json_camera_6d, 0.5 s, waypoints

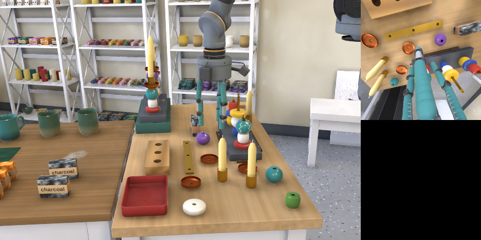R 104 3 1137, 2 94 35, -52 -28 80, 63. Base. Camera 519, -3 -94 -35
{"arm": {"position": [0.104, 0.003, 1.137], "rotation": [-0.851, 0.201, -0.484, -0.524, -0.283, 0.803], "gripper": 0.063}, "base": [0.000, 0.000, 0.000]}

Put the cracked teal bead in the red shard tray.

{"arm": {"position": [0.187, -0.028, 1.129], "rotation": [-0.856, 0.205, -0.475, -0.516, -0.279, 0.810], "gripper": 0.063}, "base": [0.000, 0.001, 0.001]}
